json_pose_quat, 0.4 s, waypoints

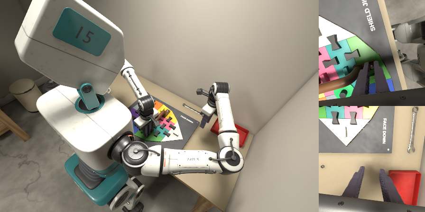R 490 -320 137, 0 0 -100, 100 -8 0, 40. L 271 -88 56, 0 0 -100, -99 11 0, 12. Base. Camera -92 -421 882, 52 38 -76, 63 -78 5
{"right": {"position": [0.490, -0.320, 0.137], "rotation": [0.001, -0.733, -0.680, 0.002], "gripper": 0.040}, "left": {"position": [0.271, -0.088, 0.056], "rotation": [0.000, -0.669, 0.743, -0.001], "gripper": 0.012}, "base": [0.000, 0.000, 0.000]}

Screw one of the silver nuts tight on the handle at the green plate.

{"left": {"gripper": 0.027}}
